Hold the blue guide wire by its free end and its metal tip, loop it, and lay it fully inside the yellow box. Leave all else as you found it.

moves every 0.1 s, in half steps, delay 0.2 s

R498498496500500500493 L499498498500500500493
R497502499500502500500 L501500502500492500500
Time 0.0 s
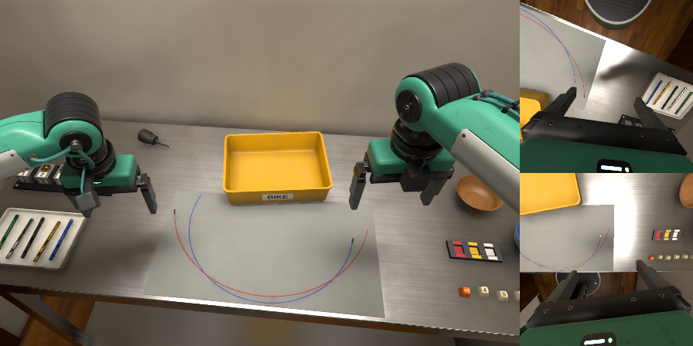C549 R556626341500600500600500506110e588570254 L437643350500600500400500494110e353601311

R496510502500504500483 L506504508500480500477
R494522505500506500500 L516512518500460500500
R494536510500510500482 L526520532500436500484
R493546513500514500500 L532524540502420499500
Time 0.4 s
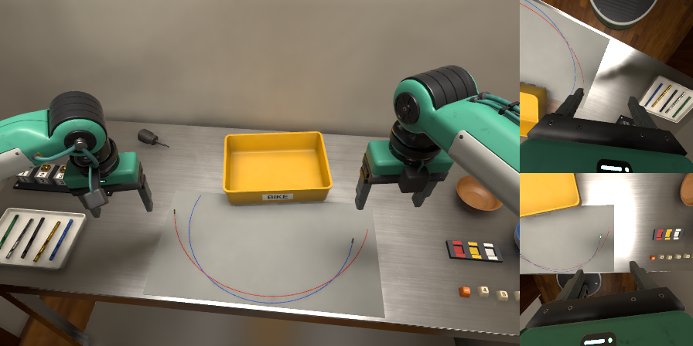C549 R556627342499600500600501503086e588570254 L438644351500600499401499484085e355601311

R491550514500516500484 L535526545502414499486
R490550515502514499500 L535526545502412499500
R490550515502514499487 L535526545502412499489
R490550515500516500500 L535526545502412499500
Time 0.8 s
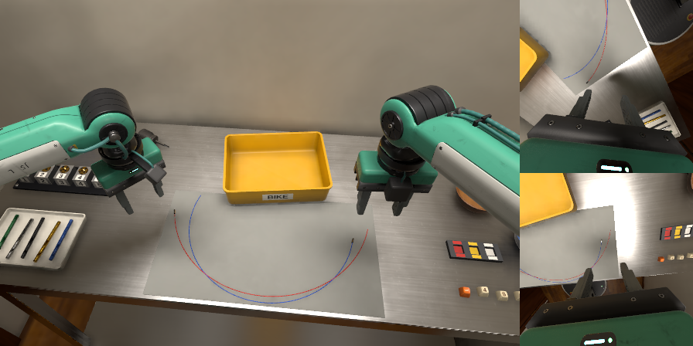C549 R554638345499600500600501493052e587571258 L445650361500600499428499431055e364602314

R491550514500516500488 L535526545500410500491e563506508
R492550515500514500500 L537526544502410499500
R492550515502514499491 L537524544502410499494
R491548514502516499500 L536526542502414499500
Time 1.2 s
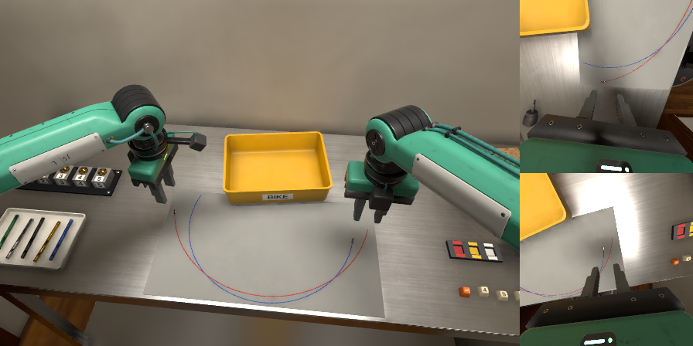C549 R553649349500600500598500482027e586572264 L453656371500600499486499401035e376603317

R491546514500514500497 L533526541502416499500
R492538511500512500500 L527520533502432499500
R492526506502508499500 L518512522502454499500
R495510503502504499500 L507504510502474499500
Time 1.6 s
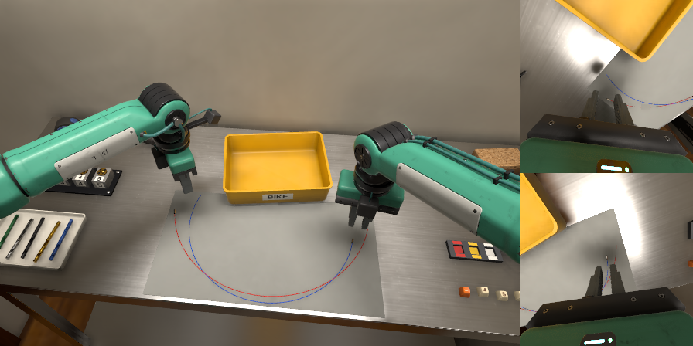C549 R551660353500600499596500472015e584574270 L461662380500600499547500412029e390607318

R497500499
hold
L499498498
hold
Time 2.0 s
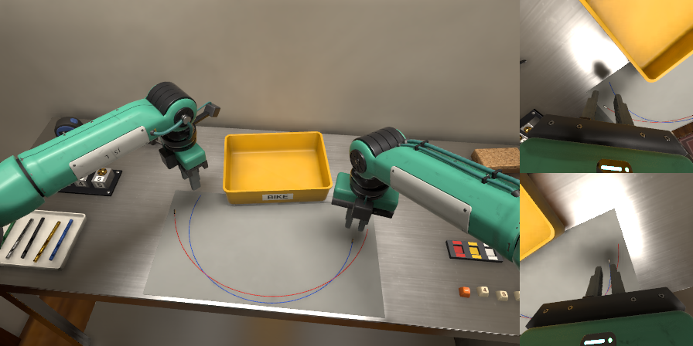C549 R551663354500600500595500469015e583575272 L463663383500600500561500421029e395608317

L498498496500500500500
hold
R498496496
R497494495
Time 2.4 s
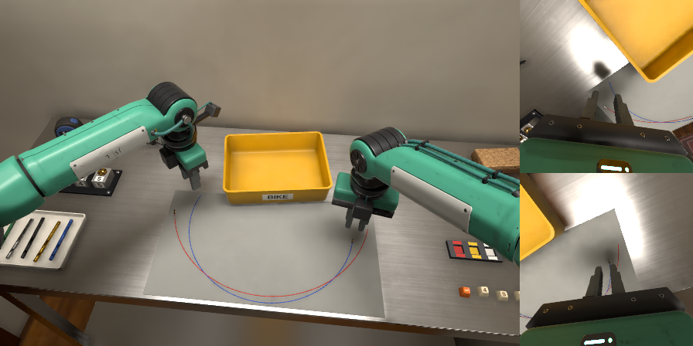C549 R551663354500600500595500469015e583575272 L463663383500600500561500421029e396608317

hold
hold
hold
R496502497 L499502498500494500500
R498508496 L501508497500484500500
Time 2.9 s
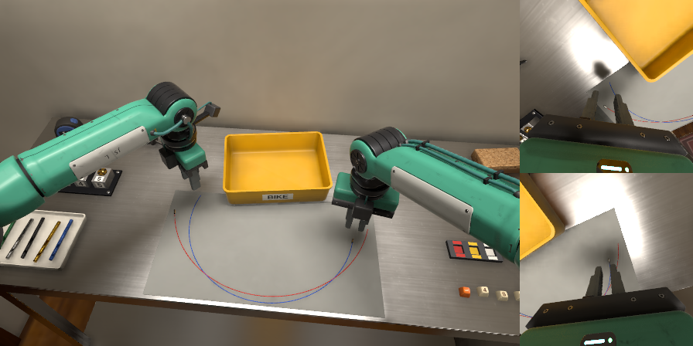C549 R551662353500600500595500469015e583574272 L463663383500600500561500421029e395608317

R501512497 L502514495500474500500
R503516496 L502518495500468500500
R503518496 L502520495500464500500
R503520496 L504518495500462500500
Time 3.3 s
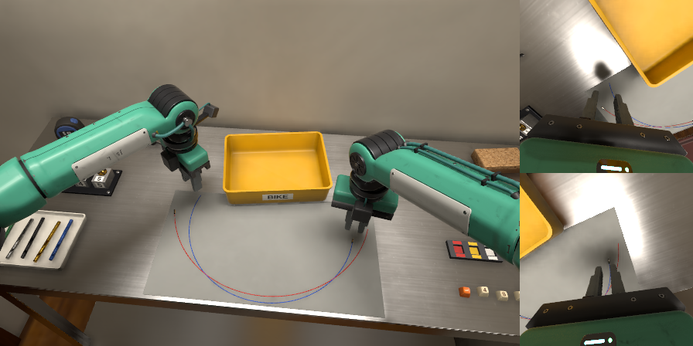C549 R551664353500600500595500469015e583575272 L463665383500600500569500428029e396609318

R503522496500502500500 L504516495500464500500
R502528495 L502522495500464500500
R500530496 L500528496500472500500
R498528496 L499530498500486500500
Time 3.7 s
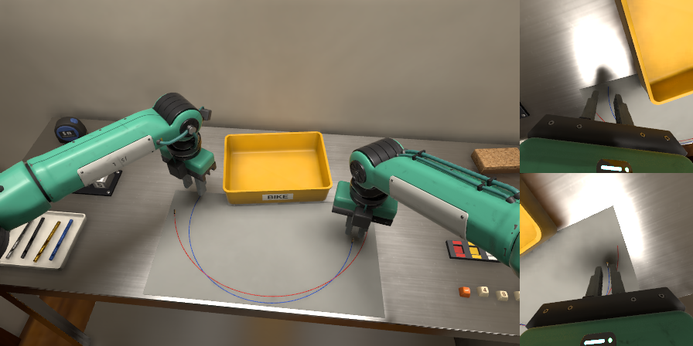C549 R552669353500600500595500468015e583577273 L464669382500600500586500449029e397611318

R499522498 L499524498
R499520498 L498522496502498499500
R499526498 L498528496
R500516496498500501500 L500508500
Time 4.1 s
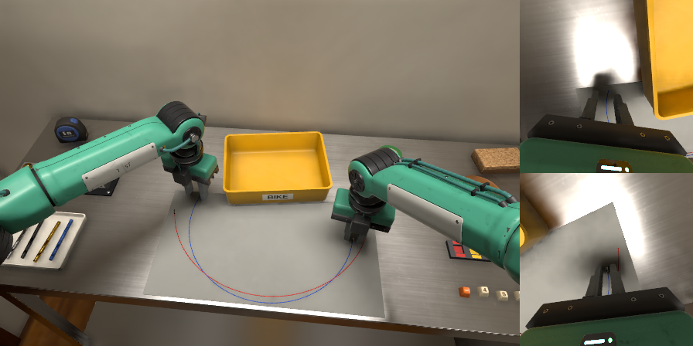C549 R552674353500600500595500468015e584578275 L465674382500600500592500461029e397613318

R500514496 L500508500
R500510496
R500508496
R500504496 L498506501
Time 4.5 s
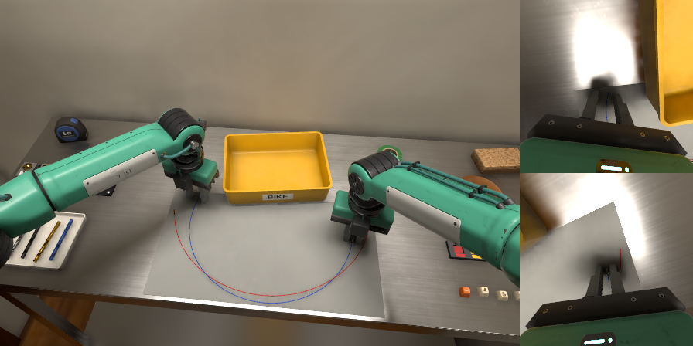C549 R552676353500600501595500468014e584580276 L465677381500600500592500462029e397615318

R500502496 L498502501
R500500496 L498500501
R500498496498500501486 L498498501500500500470
hold
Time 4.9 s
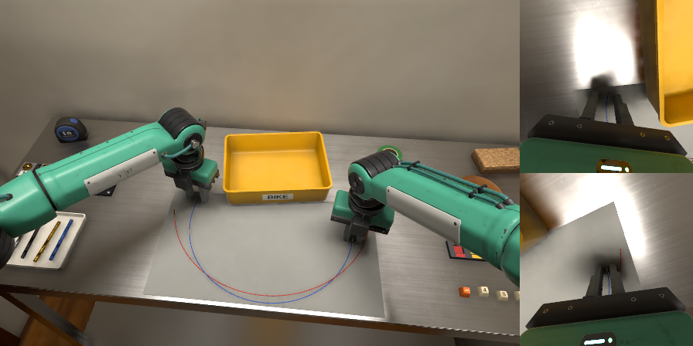C549 R552676353500600500595500468014e584580276 L465677382500600500592500462029e397615318

L499496498
R499496498
hold
hold
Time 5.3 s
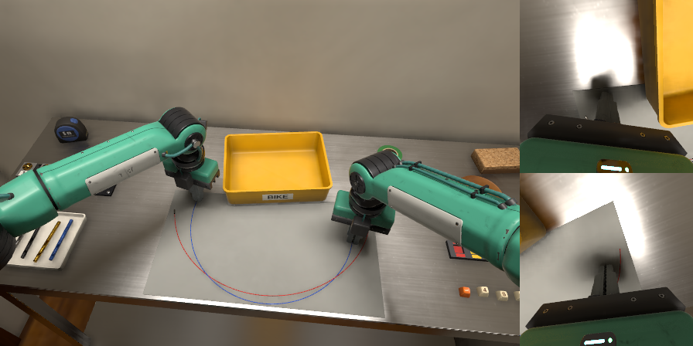C549 R552676353499600500595501468002e584580275 L465677382499600500592500462000e397615318

R498494501502490499500 L502492495502502499500
R497492506502478499500 L503486489
R495490512500466500500 L507484483500504500500
R495490516500456500500 L509484479
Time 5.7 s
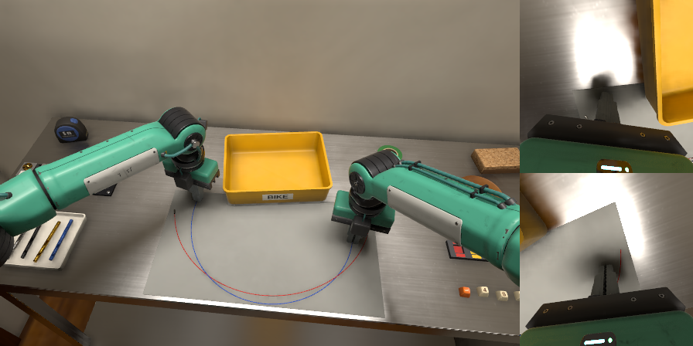C549 R552676353499600500596501473002e584580275 L465676381500600500592500461000e396614318

R496494518500452500500 L513484477500502500500
R500496518500452500500 L512486476500502500500
R501496520502452499500 L514492475
R504498521502452499500 L513496473
